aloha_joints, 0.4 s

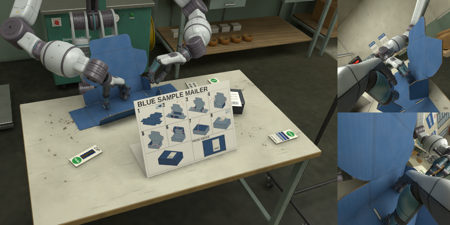R joints 60 30 -59 82 89 -80 -85, 628 -51 23, 6 4 -100, -53 85 0, 84, tips 21 6 154, 30 111 154, 6 111 154. L joints 40 45 -35 95 109 -57 -70, 630 143 113, 9 -47 -88, -15 86 -48, 18, tips 21 -39 154, 30 -77 155, 6 -77 154. Torso joints 533. Base. Camera 1907 -372 1019, -71 33 -62, 37 93 8
[0.699, 0.779, -0.611, 1.652, 1.904, -0.993, -1.225, 0.15, 0.021, -0.039, 0.154, 0.030, -0.077, 0.155, 0.006, -0.077, 0.154, 1.050, 0.520, -1.038, 1.434, 1.551, -1.391, -1.482, 0.71, 0.021, 0.006, 0.154, 0.030, 0.111, 0.154, 0.006, 0.111, 0.154, 0.533, 0.000, 0.000, 0.000]

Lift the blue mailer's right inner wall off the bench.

[0.607, 0.830, -0.486, 1.526, 2.055, -1.120, -1.438, 0.21, 0.021, -0.035, 0.154, 0.030, -0.080, 0.155, 0.006, -0.081, 0.154, 1.041, 0.513, -1.040, 1.409, 1.554, -1.385, -1.514, 0.75, 0.021, 0.004, 0.154, 0.032, 0.118, 0.155, 0.006, 0.110, 0.154, 0.530, 0.000, 0.000, 0.000]
